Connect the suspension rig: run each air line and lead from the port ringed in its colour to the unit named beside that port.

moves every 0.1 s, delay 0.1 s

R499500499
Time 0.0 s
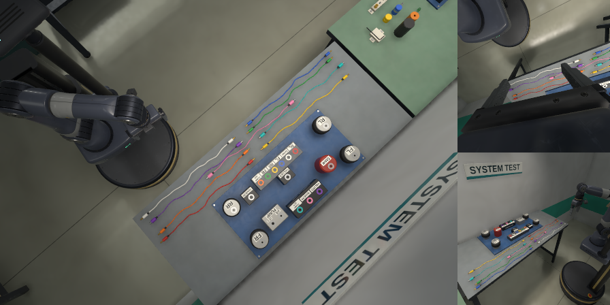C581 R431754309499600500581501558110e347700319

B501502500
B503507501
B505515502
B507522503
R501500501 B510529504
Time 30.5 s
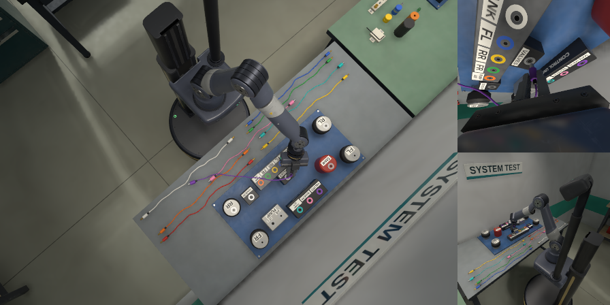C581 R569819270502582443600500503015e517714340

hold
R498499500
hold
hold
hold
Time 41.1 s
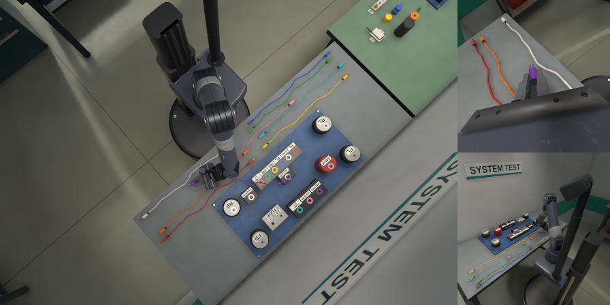C581 R461831263428567482477501597015e492717316

R552467497503522483500
R561474497501523483500
R562481497499523483500
R564485496497523482500
R563489496496522483500
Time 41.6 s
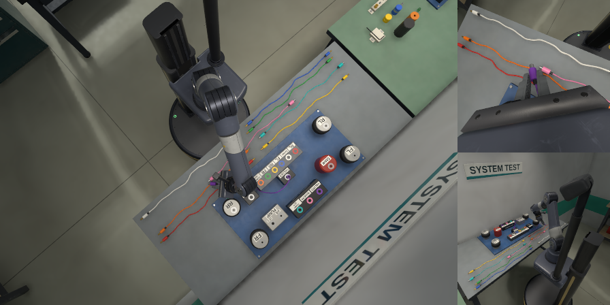C581 R490816260451587509519501598015e496716320

R565491496495523484500
R565492497494523484500
R565494497492523484500
R564496496491523485500
R565497496490524487500
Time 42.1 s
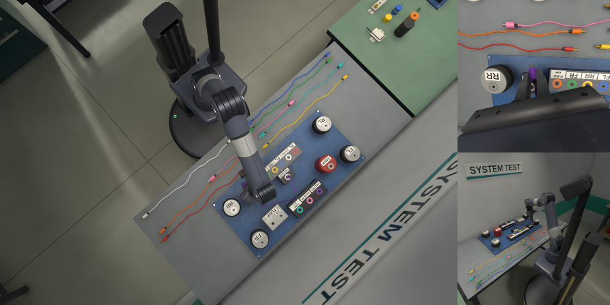C581 R522812258480597512554501584015e501717320

R564497496489523488500
R564498496487523488500
R565499496486524489500
R564499497486523491500
R565500497485523492500
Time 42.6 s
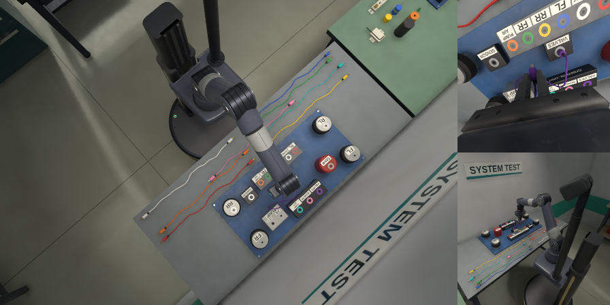C581 R560810255505599491586500550015e512719324

R564502496484523493500
R565503496483524494500
R562506496483524496500
R556509497483523497500
R541513497483521499500
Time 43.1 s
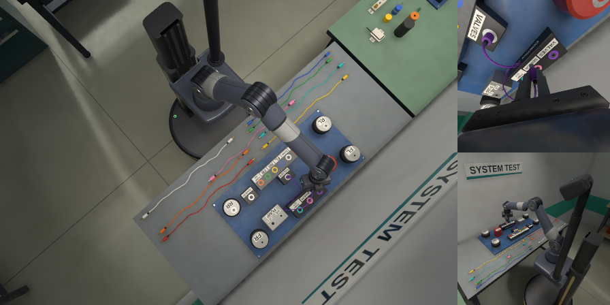C581 R591812253505593463599500514015e528727326

R524515498485519500500
R510512500490513500500
R502507500495507500500
R499502500498502500500
R498502500
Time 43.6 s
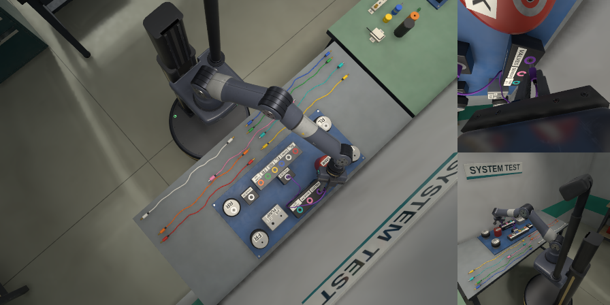C581 R604818252492582444599500485015e542740328

hold
hold
R499499500
hold
hold
hold
R498499500
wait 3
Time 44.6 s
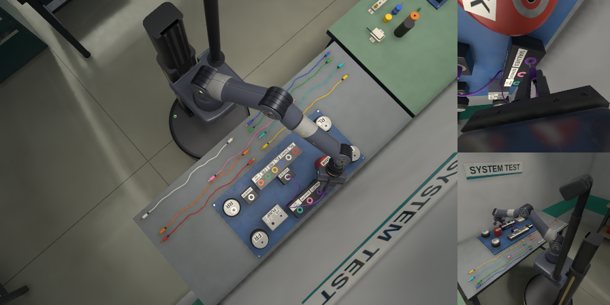C581 R604819252492582444599500485015e542740328

R497502497
R496505495
R496507496
R498507499
R499508500
R499508500
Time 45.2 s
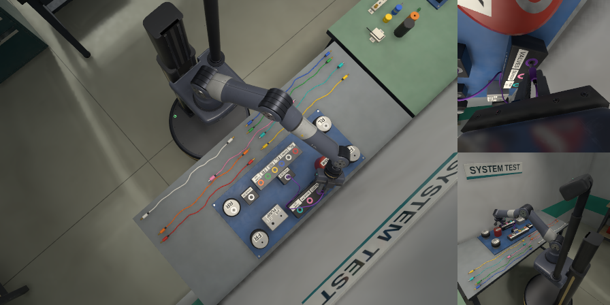C581 R603822251492582444599500485015e542741327

R499509500
R499511500
R499512500
hold
hold
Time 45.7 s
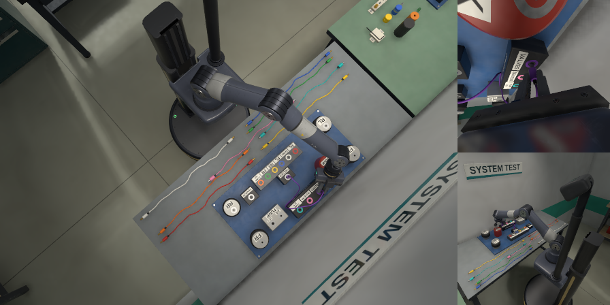C581 R603822251492581442599500485015e543742327

R499505500
R499499500
R499496501
R500495502
R500497501
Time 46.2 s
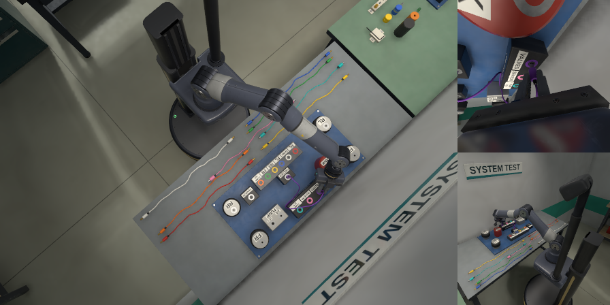C581 R603821251492582444599500485015e542741327

R499501501
R499505500
R499506500
R499507500
R498508500
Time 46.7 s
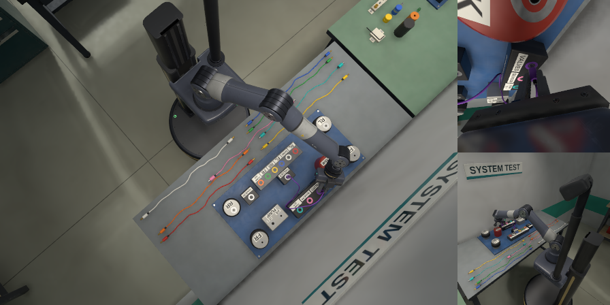C581 R604823251492582443599500485015e543742327

hold
hold
R498508500
R498512500502500500500
R498516499503500500500
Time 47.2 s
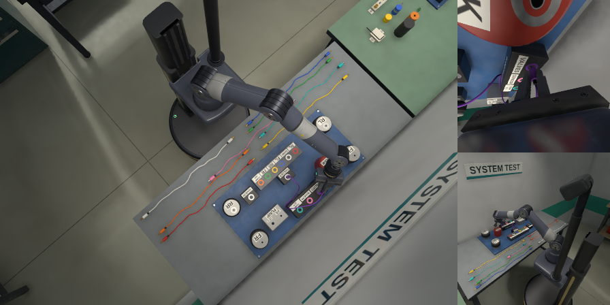C581 R603824251492582443599499485015e543742327

R498519499
R499518499
R499520499503500500500
hold
R499519499
R498514499503500500500
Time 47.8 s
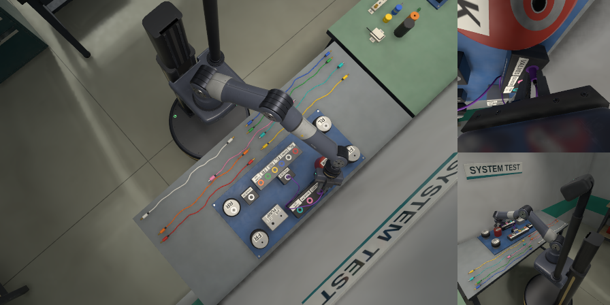C581 R603825251492582443599499485015e543743326

R498507500502500500500
R498501500501500500500
R499497500
R499496500500500500500
hold
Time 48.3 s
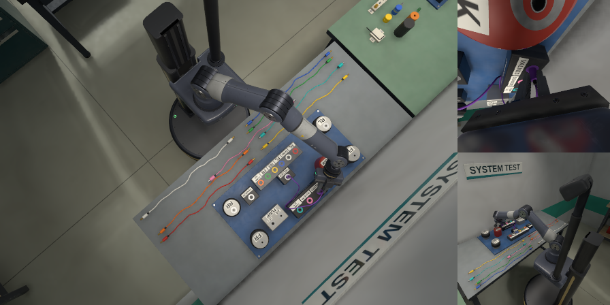C581 R603825251492582444599499485015e543743327

hold
R498499501500500500500
hold
hold
hold
R499499500500500500500
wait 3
R499499500500500500511
hold
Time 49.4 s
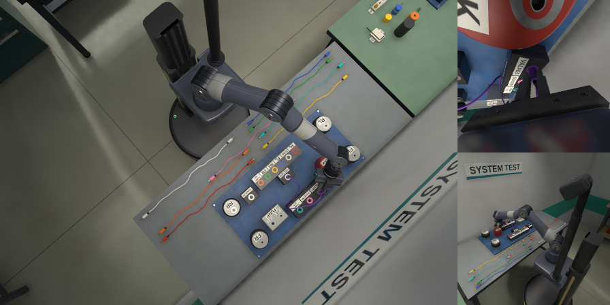C581 R603825251492582444599500485016e543743327

hold
hold
R498499501500500500507
R499494503
R500485508499500500500
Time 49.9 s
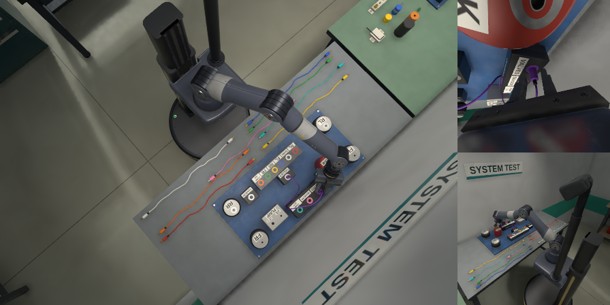C581 R603825251492582444599500485033e543742327

R501473513
R501461516
R501448516502497500500
R500441513505492499500
R497436507509486499500
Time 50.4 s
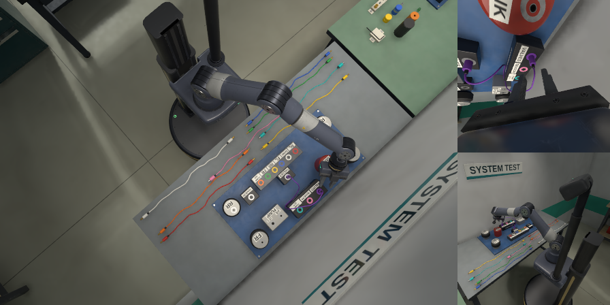C581 R605805258494583444599500488033e537731333

R494435504513480500500
R483443503515477502500
R465452504515476503500
R449465506515476504500
R440478508515475505500
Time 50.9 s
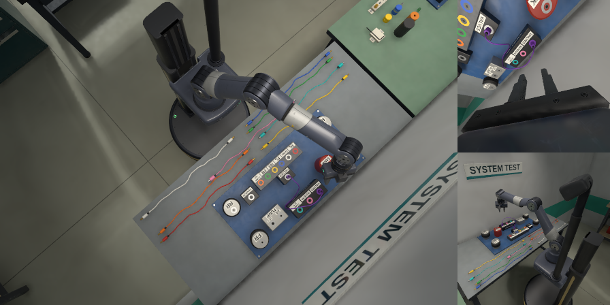C581 R597778260508593464598500522033e525722333

R437490508514476506500
R436498508513476508500
R434502508513476510500
R435505508512476511500
R435508508511476512500
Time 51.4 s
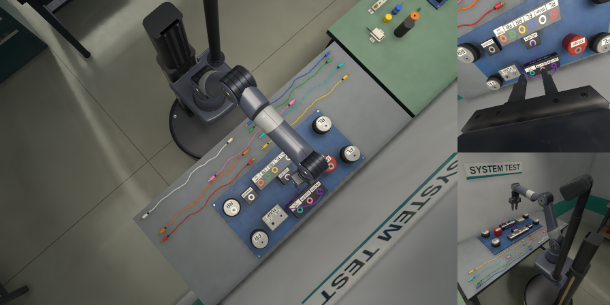C581 R561772265504600496575500566033e504711334

R435510508510476513500
R435513508509476514500
R436515508508476515500
R437518507506476516500
R438522507504476517500
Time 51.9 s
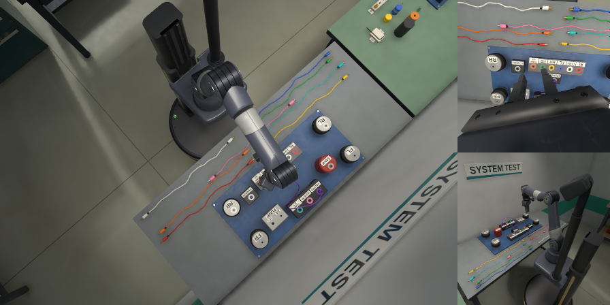C581 R530777269482598509543499591033e497708336

R440527506503476517500
R443532505502476517500
R448538504500476517500
R452545504499476517500
R459551503497476517500
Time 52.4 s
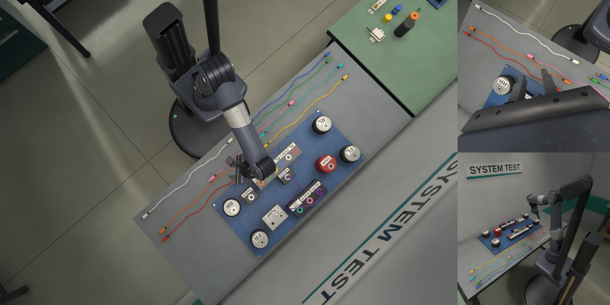C581 R500792273453588500499500600033e492705341

R468556501496476516500
R478558499495475516500
R486558498493475516500
R493550498492476514500
R498539499492477512500
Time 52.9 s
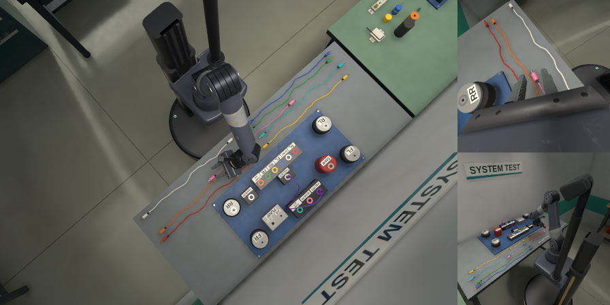C581 R484821273435569469456500590033e499710332

R500525500494483508500
R501513500497490504500
R500505500498496501500
hold
hold
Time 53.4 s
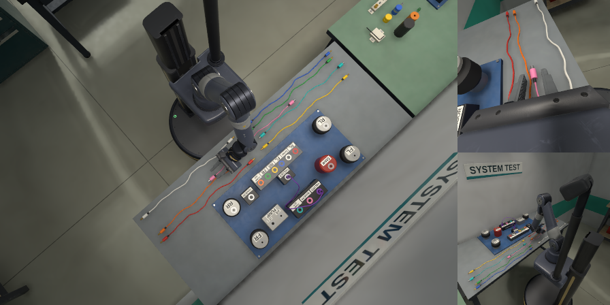C581 R483834273438557446434500576033e508718323

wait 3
R500500500
hold
hold
R499500500500500500490
R498501498
R497504496
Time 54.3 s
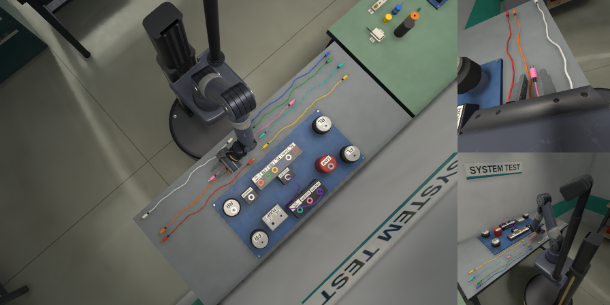C581 R483834273438557446435500576025e508718323

R495508494
R493511493
R494513494
R496514496500500501500
R498510498
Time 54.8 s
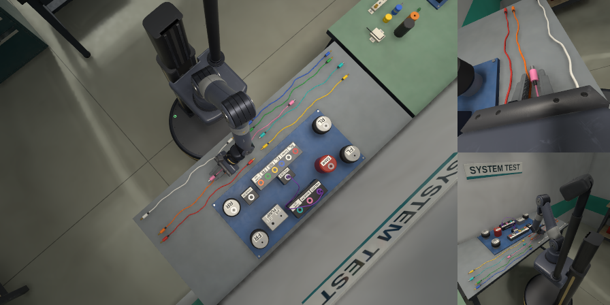C581 R481839270438558446435500576023e509722317

R499505500
R499505500501500499477
hold
hold
hold
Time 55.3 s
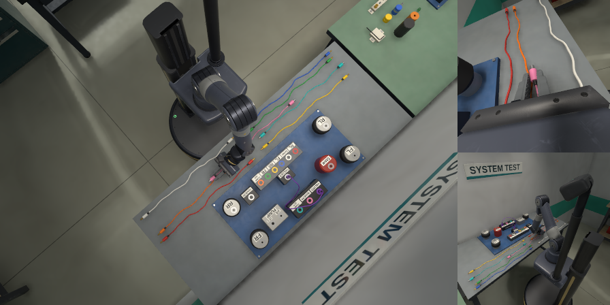C581 R481840269438556445434501575015e510724315

hold
hold
hold
hold
R497497503506503496500
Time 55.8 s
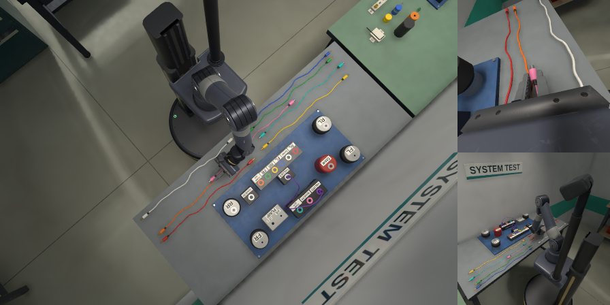C581 R481840269438556445434501575015e510724315

R497487503510505491500
R497471501513508485500
R500457500515510480500
R506449497515510477500
R513445494515510476500
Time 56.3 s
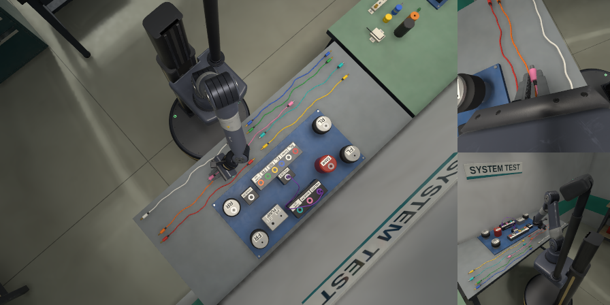C581 R481826269449579467445500584015e495711329

R523451490514509476500
R534459484513509475500
R544475478513510474500
R550492475512510474500
R551506474511510474500
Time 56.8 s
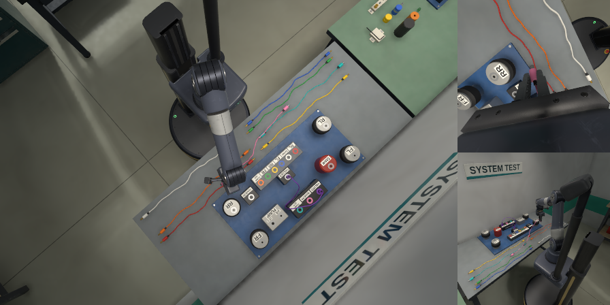C581 R498805260488599495462500592015e486706337

R551514474510510474500
R548521476508510473500
R543526479507511472500
R528527487506511474500
R515526493505509476500
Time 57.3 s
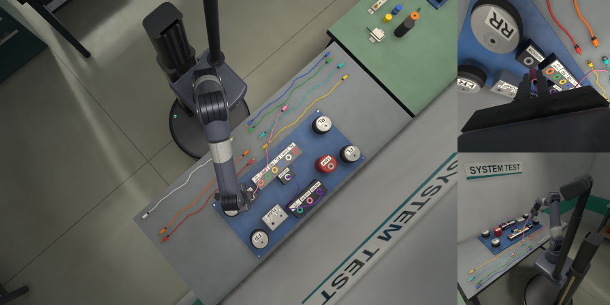C581 R523814247536593507480500598015e488716317

R505518498503507483500
R501511501502504491500
R500505502
R500503502
R500502501500500500500
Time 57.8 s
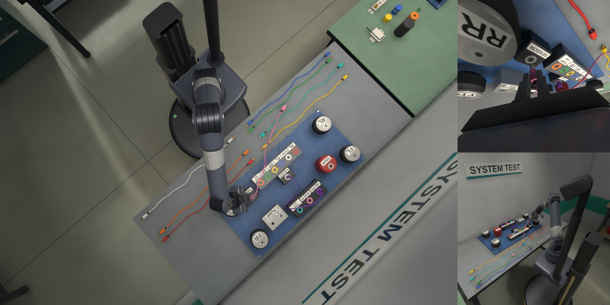C581 R525821246555583507488500599015e485721310

hold
hold
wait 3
R500499502
hold
hold
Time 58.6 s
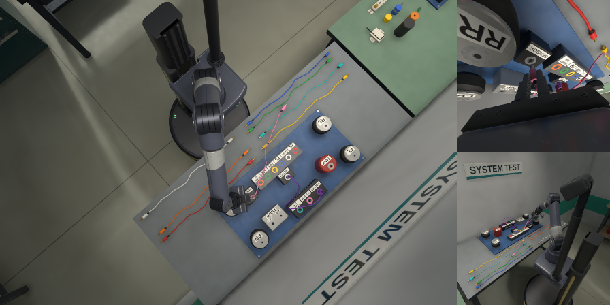C581 R525821246555583507488500599015e485721310

hold
R500503501
R499506501
R499508501
R500508500
R500507500
